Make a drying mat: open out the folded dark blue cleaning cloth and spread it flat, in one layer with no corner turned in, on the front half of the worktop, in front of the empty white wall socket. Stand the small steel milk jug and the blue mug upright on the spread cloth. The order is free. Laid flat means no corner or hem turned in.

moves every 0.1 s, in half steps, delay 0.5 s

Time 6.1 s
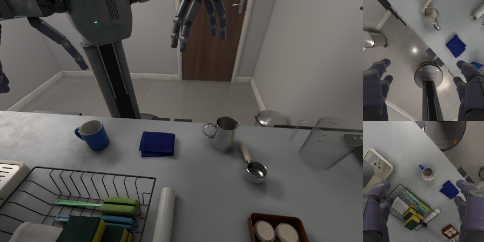C543 R410547350500600500578500563151t522413676i522587676m478587676r478413676e310498380 L513543397500600500422500437151t522588676i522412676m478412676r478588676e526494501

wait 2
Re501512496
Re503520493
Re503522493
hold
Re499516496
Re503522493
hold
Re503516495
Re505524493
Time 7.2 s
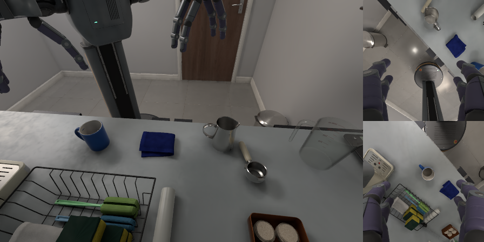C543 R410547350500600500578500563151t522413676i522587676m478587676r478413676e310501379 L513543397500600500422500437151t522588676i522412676m478412676r478588676e526494501

hold
Rt500502500i500499500m500499500r500501500e505516495 Lt500498500i500502500m500502500r500498500
R517506503498506500500t500510500i500490500m500490500r500510500 L504510487500494498500t500490500i500510500m500510500r500490500
R542520504496512499500t500512500i500488500m500488500r500512500 L508526466497484494500t500488500i500512500m500512500r500488500
R568530505496518499500t500510500i500489500m500489500r500511500e543490479 L511544443494476491500t500489500i500511500m500511500r500489500
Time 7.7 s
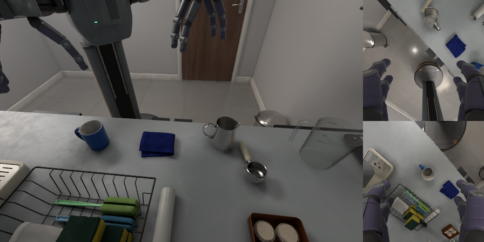C543 R410546350500600500578500563151t522413676i522587676m478587676r478413676e311506377 L513543397500600500422500437151t522588676i522412676m478412676r478588676e526494501

R585538506494524499500t500507499i500490499m500490499r500510499e560488474 L516554427493470487500t500493500i500511500m500511500r500489500
R593542506491528498500t500505500i500489500m500489500r500511500e568488474 L517558423493468485500t500495500i500511500m500511500r500489500
R593544508491528496500t500505500i500489500m500489500r500511500e573494475 L516558424491468485500t500495500i500511500m500511500r500489500
R593540508493528495500t500506500i500488500m500488500r500512500 L516556424489468486500t500494500i500510500m500510500r500490500
R593540508493528495500t500508500i500489500m500489500r500511500 L515554422489466486500t500493500i500504500m500504500r500496500
